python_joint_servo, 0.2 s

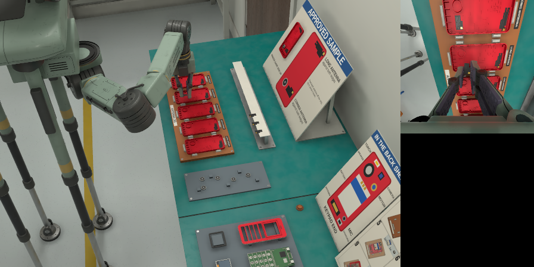R joints 70 104 -72 134 -68 94 -21, 551 -3 54, 1 -3 -100, 100 -5 1, 13. Torso joints 550. Base. Camera 423 -1399 1203, 9 71 -70, 98 -17 -5
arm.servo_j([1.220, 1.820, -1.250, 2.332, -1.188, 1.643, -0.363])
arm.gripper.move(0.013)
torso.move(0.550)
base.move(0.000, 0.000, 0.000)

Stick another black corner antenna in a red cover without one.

arm.servo_j([1.197, 1.812, -1.272, 2.365, -1.209, 1.646, -0.408])
arm.gripper.move(0.003)
